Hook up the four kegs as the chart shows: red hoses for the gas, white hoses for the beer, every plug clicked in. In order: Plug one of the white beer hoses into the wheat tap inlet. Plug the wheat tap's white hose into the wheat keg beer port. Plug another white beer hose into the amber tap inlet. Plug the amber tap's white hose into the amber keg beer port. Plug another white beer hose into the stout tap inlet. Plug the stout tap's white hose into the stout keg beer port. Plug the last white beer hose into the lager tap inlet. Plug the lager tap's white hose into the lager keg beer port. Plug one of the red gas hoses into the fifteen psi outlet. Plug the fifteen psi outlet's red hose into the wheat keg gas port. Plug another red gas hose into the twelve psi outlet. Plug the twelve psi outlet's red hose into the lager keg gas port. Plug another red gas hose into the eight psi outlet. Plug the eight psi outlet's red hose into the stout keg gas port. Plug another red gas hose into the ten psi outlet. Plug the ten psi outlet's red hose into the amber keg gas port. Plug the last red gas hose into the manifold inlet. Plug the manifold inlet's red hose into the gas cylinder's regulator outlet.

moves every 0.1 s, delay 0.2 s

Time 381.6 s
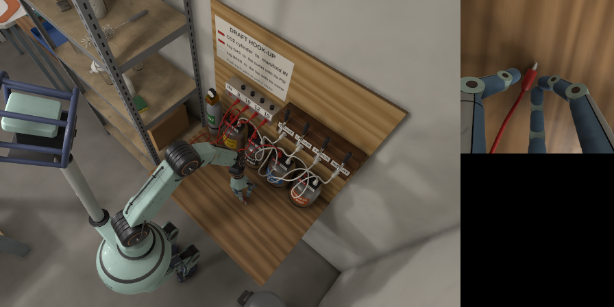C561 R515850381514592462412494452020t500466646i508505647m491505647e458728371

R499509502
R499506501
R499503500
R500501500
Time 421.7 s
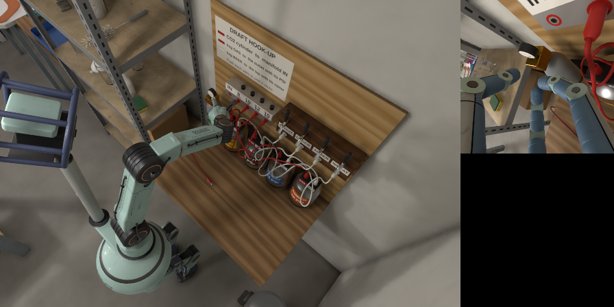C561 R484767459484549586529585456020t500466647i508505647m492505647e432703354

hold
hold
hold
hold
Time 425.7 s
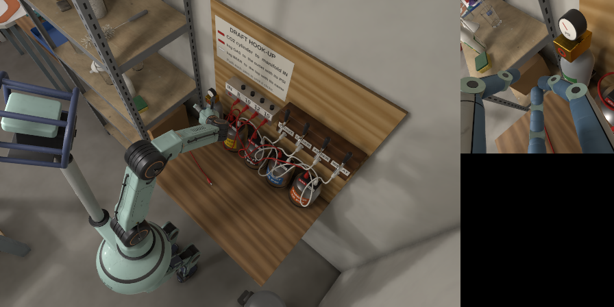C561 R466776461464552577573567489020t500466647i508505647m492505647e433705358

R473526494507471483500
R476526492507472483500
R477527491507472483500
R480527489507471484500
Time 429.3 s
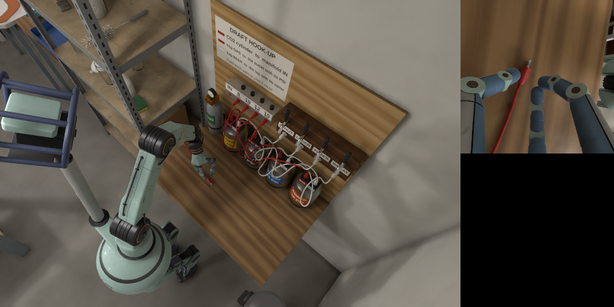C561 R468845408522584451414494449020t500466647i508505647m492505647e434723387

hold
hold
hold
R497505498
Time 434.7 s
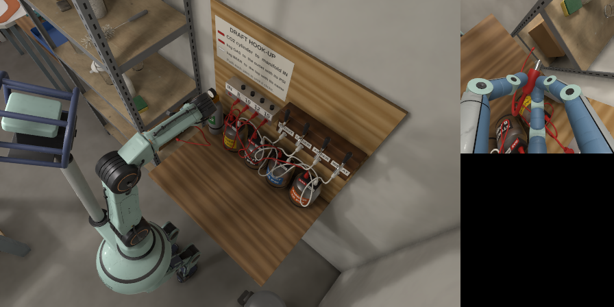C561 R453746429461582542547478585006t500477645i506501647m496502646e416696343

R496457501510528518500
R495456505511526519500
R495455508513524519500
R497451511516523517500
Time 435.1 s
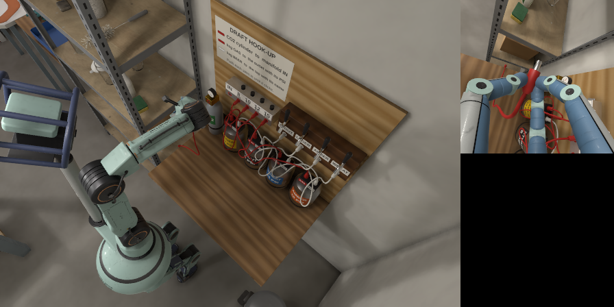C561 R452726430467565568583486554006t500477645i506501647m496502646e407694334

R499448511518521515500
R502444506519520510500
R505441500518519505500
R506441487514518501500
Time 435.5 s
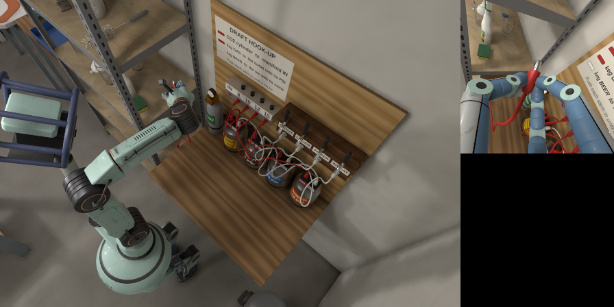C561 R452704435480540590598500522006t500477645i506501647m496502646e398693327

R507445476509517499500
R506452469503516498500
R504461467499515499500
R502472471498512500500
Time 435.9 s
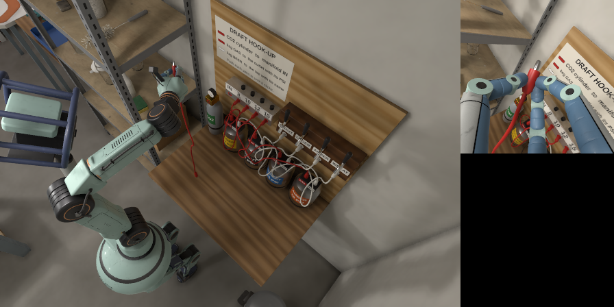C561 R456679429504523597600501495006t500478645i506501647m496502646e388694321

R500481477498509500500
R500490488499506500500
Rt500526485i463480463m533480466
Rt500520490i468484472m528484475
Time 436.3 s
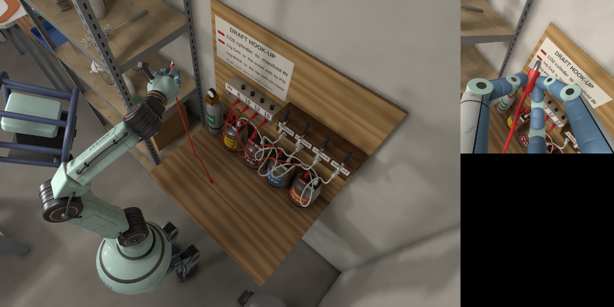C561 R457668417520526595598500479006t500478645i506501648m496502646e380696321

Ri469484474m527484477
hold
Rm527484476
hold
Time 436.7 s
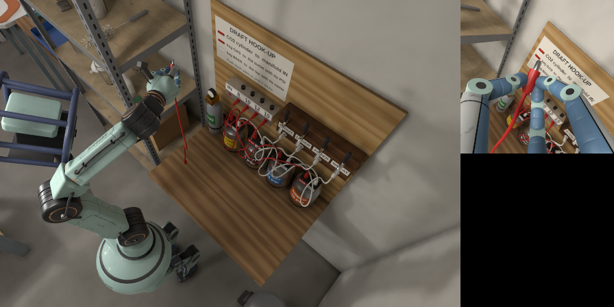C561 R457668417521526594598500478006t500477645i506502648m496503646e379696320

hold
hold
R500500499
hold
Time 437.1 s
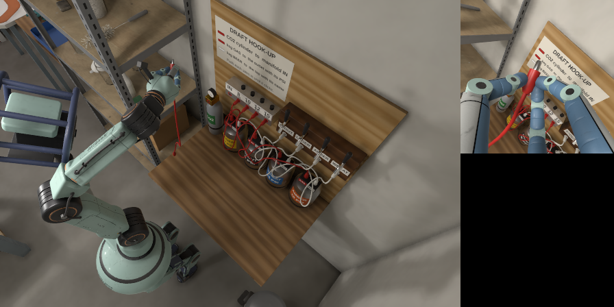C561 R457668417521526594598500478006t500477645i506502648m496503646e379696320

R500500500
hold
hold
hold
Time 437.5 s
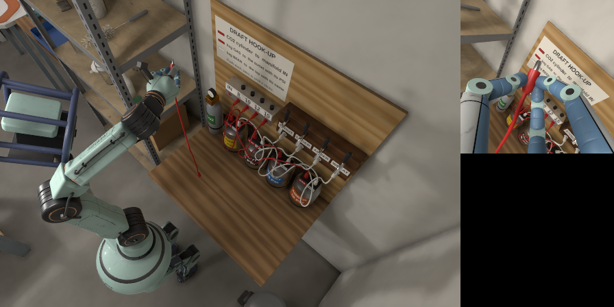C561 R457668417521526594598500478006t500477645i506502648m496503646e379696320

hold
hold
hold
hold
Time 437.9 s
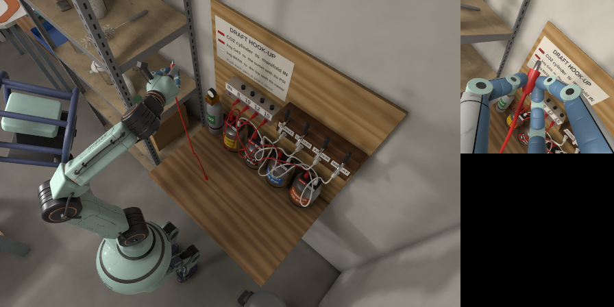C561 R457668417521526594598500478006t500477645i506502648m496503646e379696320

hold
hold
hold
hold
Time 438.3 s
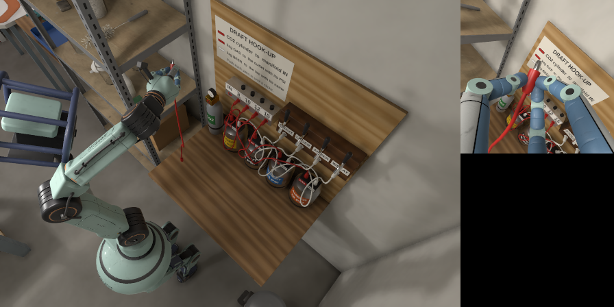C561 R457668417521526594598500478006t500477645i506502648m496503646e379696320

hold
hold
hold
hold
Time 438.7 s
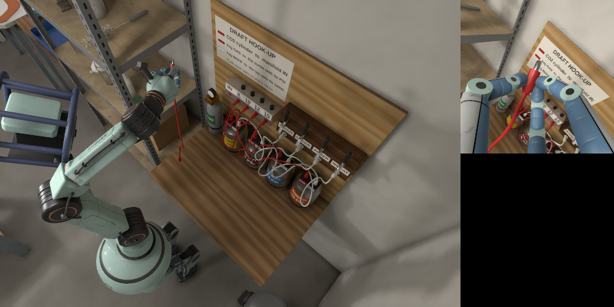C561 R457668417521526594598500478006t500477645i506502648m496503646e379696320

hold
hold
hold
hold
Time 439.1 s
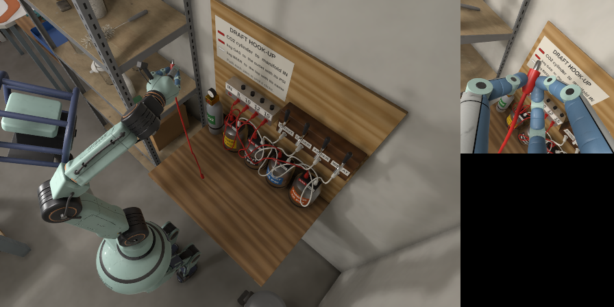C561 R457668417521526594598500478006t500477645i506502648m496503646e379696320

hold
hold
hold
hold
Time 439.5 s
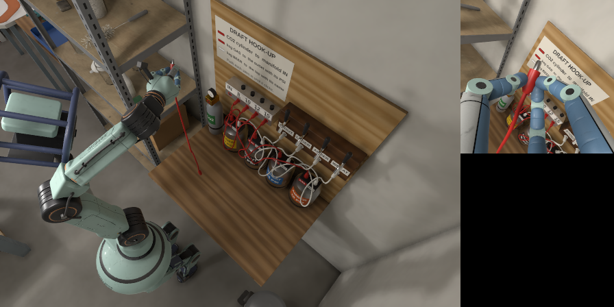C561 R457668417521526594598500478006t500477645i506502648m496503646e379696320

hold
hold
hold
hold
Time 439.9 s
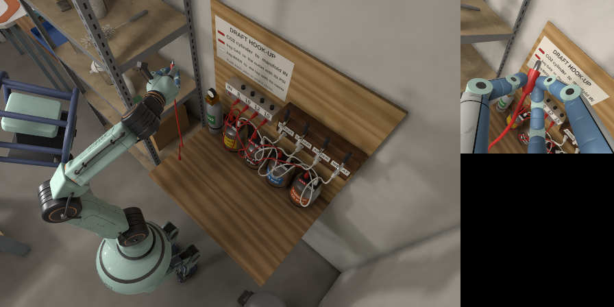C561 R457668417521526594598500478006t500477645i506502648m496503646e379696320

hold
hold
hold
hold
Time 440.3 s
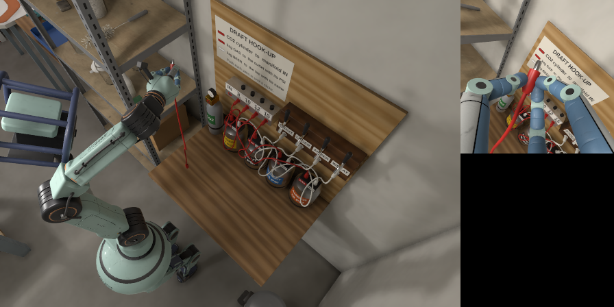C561 R457668417521526594598500478006t500477645i506502648m496503646e379696320

hold
hold
hold
hold
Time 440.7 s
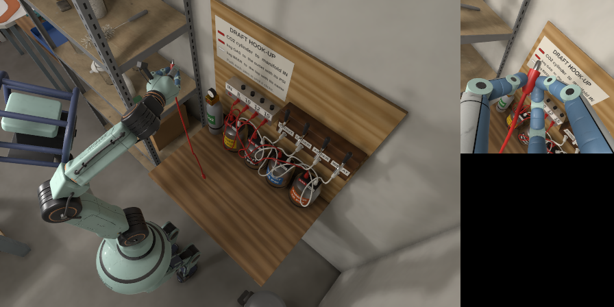C561 R457668417521526594598500478006t500477645i506502648m496503646e379696320

hold
hold
hold
hold
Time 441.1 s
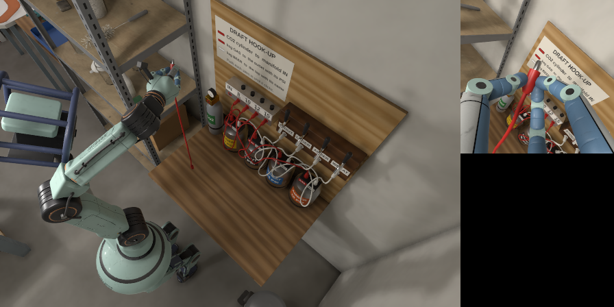C561 R457668417521526594598500478006t500477645i506502648m496503646e379696320

hold
hold
hold
hold
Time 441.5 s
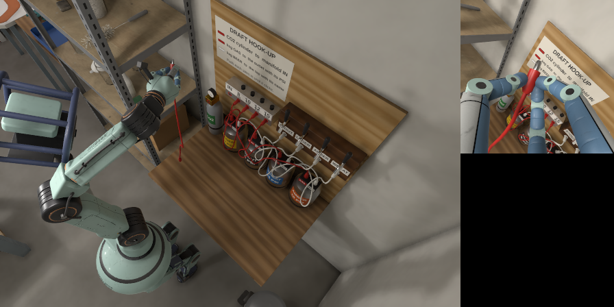C561 R457668417521526594598500478006t500477645i506502648m496503646e379696320

hold
hold
hold
hold
